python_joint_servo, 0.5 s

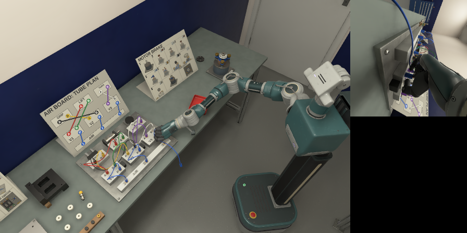R joints 61 45 -76 84 10 -31 -2, 740 -215 871, 73 -46 -50, 54 84 1, 15, tips 17 26 106, 17 69 107, 6 43 70, -10 41 62, -21 39 58. Torso joints 658. Base. Camera 725 639 2100, -7 -61 -79, -99 10 0
arm.servo_j([1.065, 0.787, -1.329, 1.464, 0.179, -0.546, -0.031])
arm.gripper.move(0.015)
arm.move_thumb(0.017, 0.026, 0.106)
arm.move_index(0.017, 0.069, 0.107)
arm.move_middle(0.006, 0.043, 0.070)
arm.move_ring(-0.010, 0.041, 0.062)
arm.move_little(-0.021, 0.039, 0.058)
torso.move(0.658)
base.move(0.000, 0.000, 0.000)

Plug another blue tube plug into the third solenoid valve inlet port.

arm.servo_j([1.046, 0.823, -1.297, 1.645, 0.132, -0.711, 0.000])
arm.gripper.move(0.018)
arm.move_thumb(0.017, 0.024, 0.107)
arm.move_index(0.017, 0.071, 0.108)
arm.move_middle(0.006, 0.043, 0.074)
arm.move_ring(-0.010, 0.041, 0.066)
arm.move_little(-0.021, 0.039, 0.060)
